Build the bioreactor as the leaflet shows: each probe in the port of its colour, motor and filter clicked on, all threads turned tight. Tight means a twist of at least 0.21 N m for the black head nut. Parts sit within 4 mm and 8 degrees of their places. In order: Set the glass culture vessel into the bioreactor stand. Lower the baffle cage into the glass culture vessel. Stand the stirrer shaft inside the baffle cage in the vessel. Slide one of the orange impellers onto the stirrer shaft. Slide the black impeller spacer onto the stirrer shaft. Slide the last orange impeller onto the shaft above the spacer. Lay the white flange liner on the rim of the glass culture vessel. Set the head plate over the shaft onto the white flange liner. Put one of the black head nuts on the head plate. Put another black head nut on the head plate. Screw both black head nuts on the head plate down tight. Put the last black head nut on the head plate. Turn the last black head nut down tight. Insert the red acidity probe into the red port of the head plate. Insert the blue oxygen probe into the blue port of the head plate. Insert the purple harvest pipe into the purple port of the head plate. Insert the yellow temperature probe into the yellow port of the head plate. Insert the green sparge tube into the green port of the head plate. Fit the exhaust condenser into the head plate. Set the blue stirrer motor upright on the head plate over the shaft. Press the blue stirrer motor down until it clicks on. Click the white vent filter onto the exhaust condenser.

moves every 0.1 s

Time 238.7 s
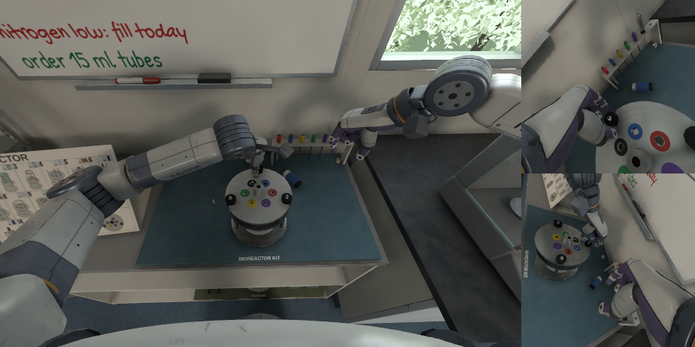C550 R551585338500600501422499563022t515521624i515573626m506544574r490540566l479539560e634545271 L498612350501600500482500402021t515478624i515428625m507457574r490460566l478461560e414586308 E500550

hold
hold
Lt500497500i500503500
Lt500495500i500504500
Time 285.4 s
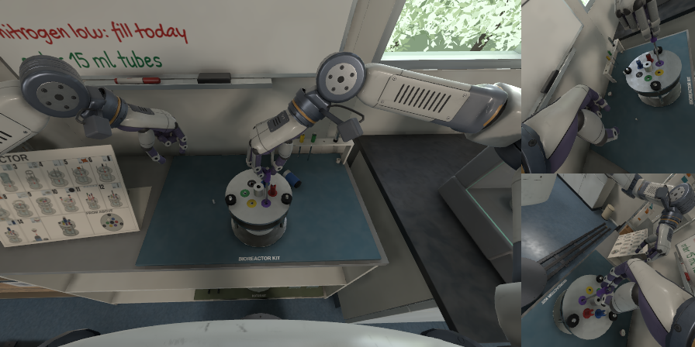C551 R504584322496600500402496482007t515536624i524559625m506556625r490542556l478542551e606546305 L446585337500600500424500435022t515479625i515427626m506457574r490460566l479461560e366559271 E500550

hold
R500506500
R500517500
R500528500e503511499
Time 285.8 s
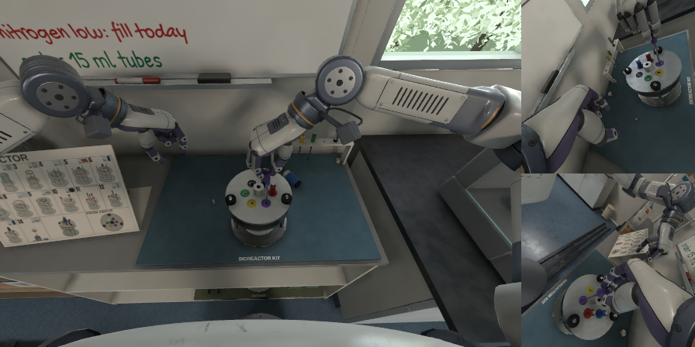C551 R504586322496600500402496482007t514536624i524559625m506556625r490542556l478542551e606547305 L446585337500600500424500435022t515479625i515427626m506457574r490460566l479461560e366559271 E500550

R501533499e502512499
R501534500t502515495e503513499
R500534499
R500531500501500500500
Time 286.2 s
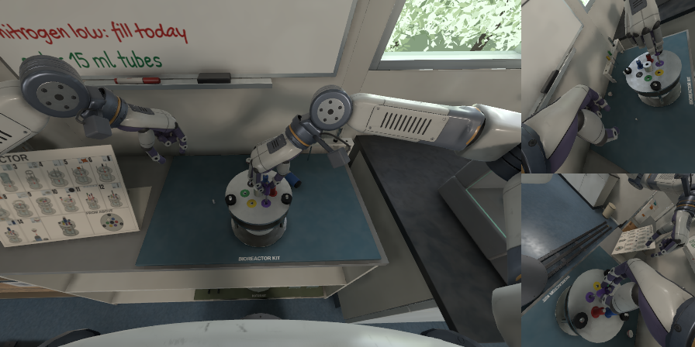C551 R504599322496600500402496482007t514536624i524559625m506556625r490542556l478542551e607553304 L446585337500600500424500435022t515479625i515427626m506457574r490460566l479461560e366559271 E500550

R500527500
R501521500
R500516500
R500511500
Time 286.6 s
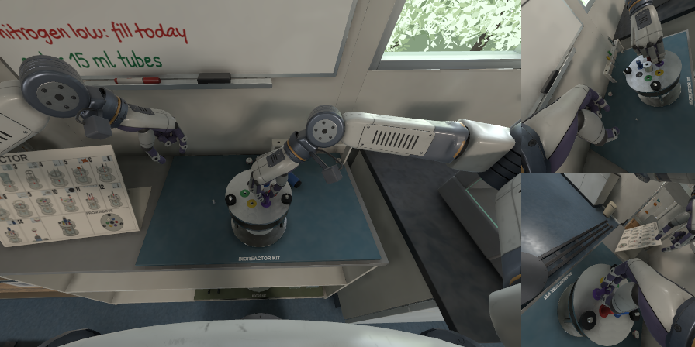C551 R504608322496600500402496481007t514536624i524559625m506556625r490542556l478542551e607557304 L446585337500600500424500435022t515479625i515427626m506457574r490460566l479461560e366559271 E500550

R500505500t503515495
Rt502508498i499495499m500497499
Rt499500500i500499500m500500501
Rt500498500i500502500m500502500
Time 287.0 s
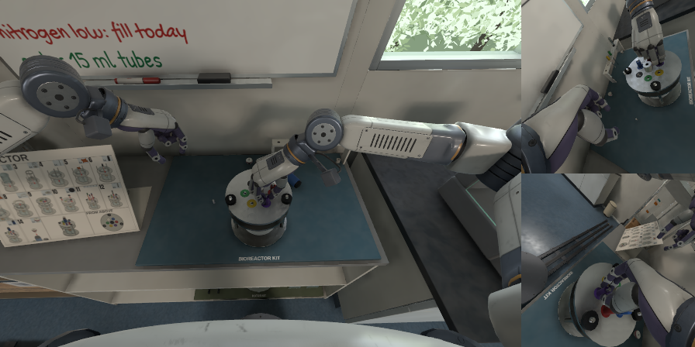C551 R504609322496600501402496482008t514535624i524559625m506557626r490542556l478542551e607558304 L446585337500600500424500435022t515479625i515427626m506457574r490460566l479461560e366559271 E500550

Rt500496500i500504500m500504500
Rt500494500i500506500m500509500r500499502l500499502
Rt501494500i500506500m500509500r501497503l500499504
Rt501497500i500502500m500505500r500499506l500499503
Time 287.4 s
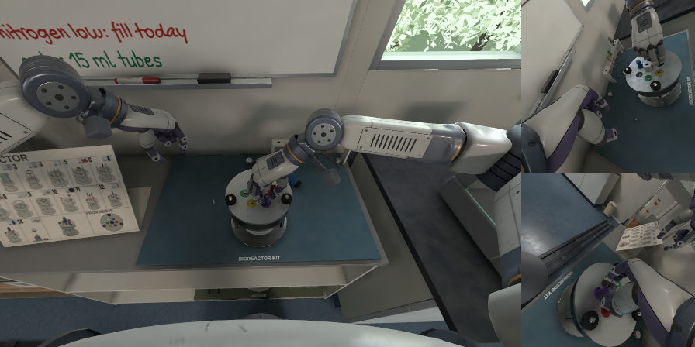C551 R504609322496600501402496482018t514530624i524564625m506563626r490542557l478541552e607558304 L446585337500600500424500435022t515479625i515427626m506457574r490460566l479461560e366559271 E500550

Rr500499504l501497503
Rm500499500r500500503l501498503
Rr500500502l501499503
Rr500500502
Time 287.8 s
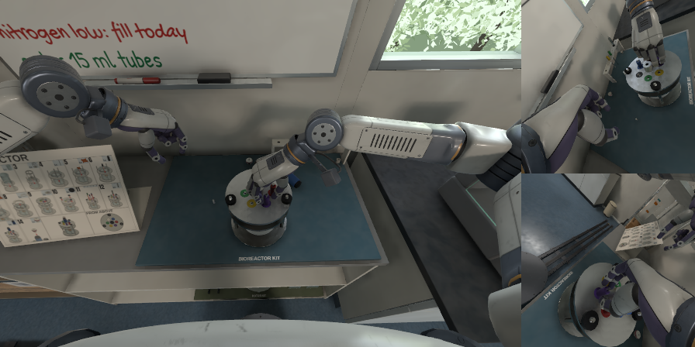C551 R504609322496600501402496482022t515528624i524565625m506565626r490540563l479539558e607558304 L446585337500600500424500435022t515479625i515427626m506457574r490460566l479461560e366559271 E500550

Rr500500502l500500502
Rr500500502
R500498500r500500502l500500501
R500486500
R501473502500501500500t500497500i500503500m500503500e501486500
R506465513500506500500e504480498
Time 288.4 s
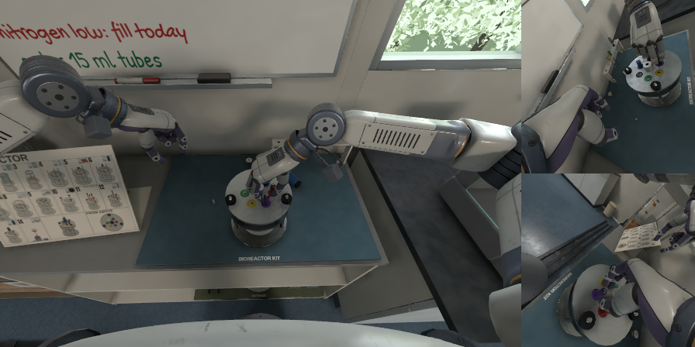C551 R504605322496600501402496482023t515528624i524565625m506566626r490540566l478539559e607556304 L446585337500600500424500435022t515479625i515427626m506457574r490460566l479461560e366559271 E500550

R511468525500511500500e505481496
R517482538500516500500e508490494
R520497543499519500500e507495494
R521508546499520499500
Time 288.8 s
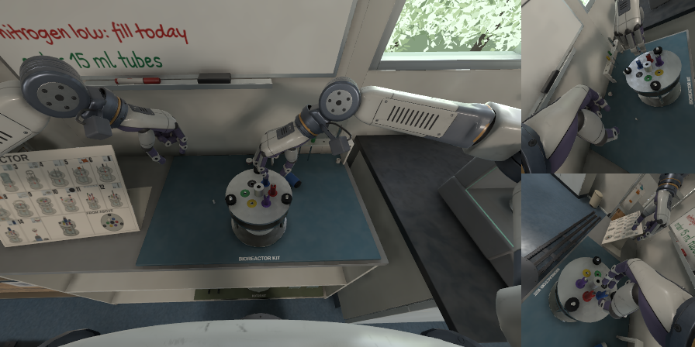C550 R509596332496600501400496497028t515525624i524568625m506568626r490540566l478539559e610551302 L446585337500600500424500435022t515479625i515427626m506457574r490460566l479461560e366559271 E500550

R521509546500521499500
R521509546501521499500
R521509546500521500500
R521509546500520499500
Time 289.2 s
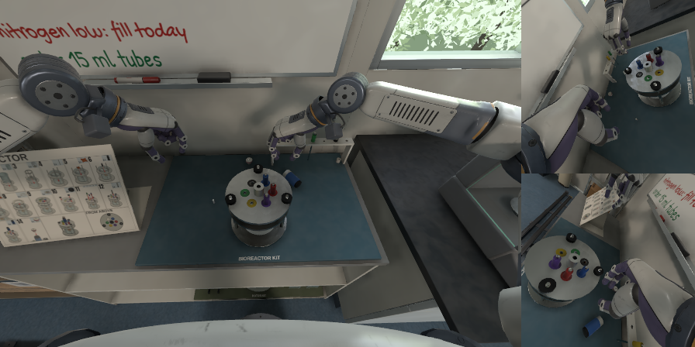C550 R518600352498600501404497528028t515525624i524568625m506568626r490540566l478539559e611551301 L446585337500600500424500435022t515479625i515427626m506457574r490460566l479461560e366559271 E500550

R521509547500521499500e495498504
R521509547500521499500e495497504
R521508546501521499500e494498505
R521508545501520499500e491501507
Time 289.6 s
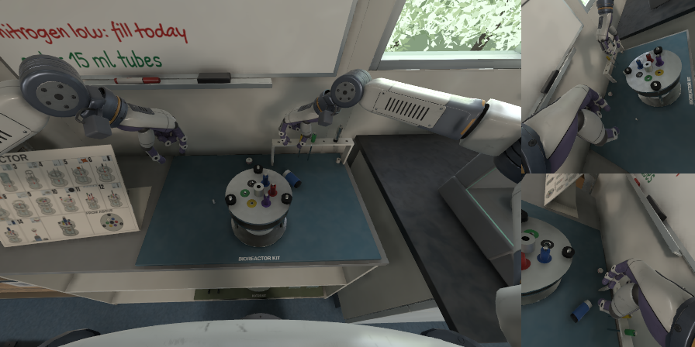C551 R526604370499600501415498553028t515525624i524568625m506568626r490540566l478539559e609551303 L446585337500600500424500435022t515479625i515427626m506457574r490460566l479461560e366559271 E500550

R521508545500520499500e489501508
R521509546500520500500e486500510
R521509547501521499500
R521509546501520499500
